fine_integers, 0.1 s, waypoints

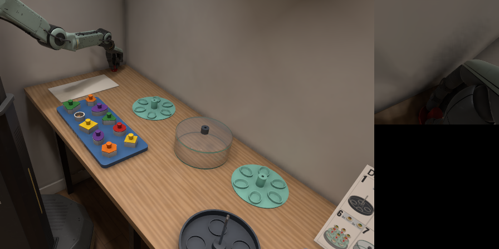R 724 -369 32, -1 0 -100, 92 -40 0, 12, tips 20 41 148, 31 72 150, 8 73 150, -14 48 77. Base. Camera -962 -575 812, 80 -15 -58, -11 -99 10
72376,-36940,3154,-26250,-17219,84,1176,1972,4145,14838,3099,7153,15002,789,7308,14988,-1353,4841,7652,0,0,0

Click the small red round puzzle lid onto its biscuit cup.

72340,-36936,3213,-26251,-17220,82,0,2085,5479,14446,2956,6401,14790,793,6601,14680,-1352,4891,7146,-6,0,-3
